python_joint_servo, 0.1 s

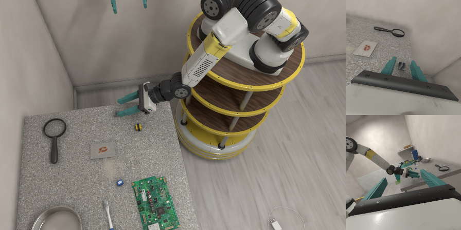R joints 95 24 20 117 56 95 38, 358 -418 241, 72 70 -7, 68 -72 -13, 110. L joints -24 48 1 109 145 32 9, 666 -237 50, 53 -68 -51, -79 -62 0, 48. Camera 1054 195 953, -45 -24 -86, -55 83 6
right.servo_j([1.656, 0.415, 0.349, 2.048, 0.969, 1.661, 0.672])
right.gripper.move(0.110)
left.servo_j([-0.419, 0.843, 0.016, 1.897, 2.523, 0.551, 0.155])
left.gripper.move(0.048)

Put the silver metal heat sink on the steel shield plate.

left.servo_j([-0.421, 0.858, 0.013, 1.888, 2.526, 0.558, 0.151])
